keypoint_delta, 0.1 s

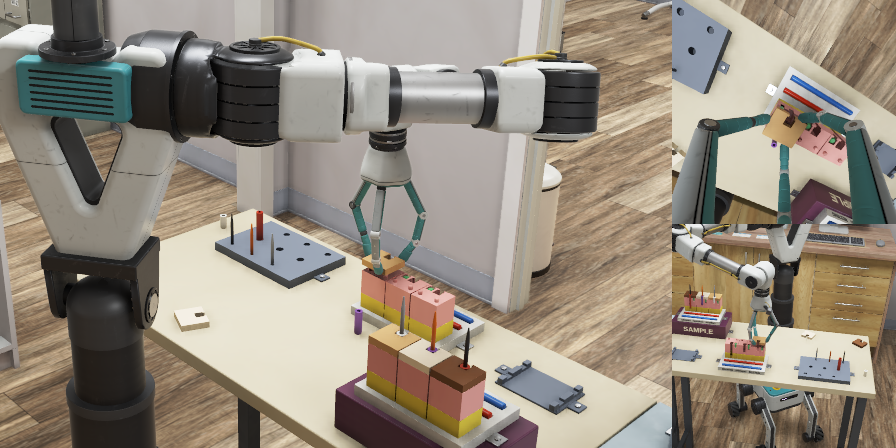R 101 793 1558, 1 100 1, 70 -1 -71, 50, tips 0 -29 198, 27 16 199, -28 17 199. Base. Camera 902, 1 42 91, 100 -3 0

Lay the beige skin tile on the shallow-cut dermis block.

R499504500511501490490501512t500510498i481493495m517493495 B500500500
